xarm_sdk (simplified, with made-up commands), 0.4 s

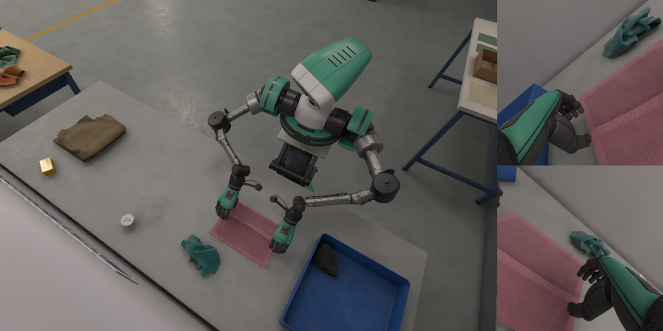R 571 -141 60, 7 0 -100, 100 -1 7, 53, tips 15 13 125, 21 81 126, 4 81 125, -13 82 122, -27 83 109. L 589 107 54, 7 -1 -100, -100 2 -7, 42, tips 14 -18 125, 21 -75 125, 4 -75 126, -12 -75 122, -27 -78 109. Base. Camera 987 130 1161, -52 -24 -82, -49 87 5
right.set_servo_cartesian([570.5, -141.0, 59.6, 176.1, -0.1, 89.2])
right.set_gripper_position(472)
right.move_thumb(15.0, 12.6, 124.5)
right.move_index(21.0, 80.9, 125.6)
right.move_middle(4.2, 80.9, 125.4)
right.move_ring(-12.9, 81.6, 121.8)
right.move_little(-27.3, 83.4, 109.1)
left.set_servo_cartesian([588.8, 106.9, 54.5, -175.9, -0.4, -90.9])
left.set_gripper_position(368)
left.move_thumb(14.5, -18.4, 124.6)
left.move_index(21.2, -75.1, 125.4)
left.move_middle(3.6, -74.9, 125.5)
left.move_ring(-12.3, -75.2, 121.7)
left.move_little(-27.5, -77.8, 109.1)
base.move(0.0, 0.0, 0.0)

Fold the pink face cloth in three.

right.set_servo_cartesian([574.1, -141.0, 72.1, 176.2, -0.1, 89.2])
right.set_gripper_position(461)
right.move_thumb(15.1, 13.5, 124.5)
right.move_index(20.9, 81.0, 125.6)
right.move_middle(4.3, 80.8, 125.4)
right.move_ring(-12.8, 81.7, 121.7)
right.move_little(-27.3, 83.6, 108.6)
left.set_servo_cartesian([590.8, 107.0, 65.7, -175.9, -0.4, -90.9])
left.set_gripper_position(367)
left.move_thumb(14.6, -18.2, 124.6)
left.move_index(21.1, -75.2, 125.4)
left.move_middle(3.6, -75.0, 125.5)
left.move_ring(-12.2, -75.3, 121.6)
left.move_little(-27.5, -78.0, 109.1)
base.move(0.0, -0.2, 0.0)
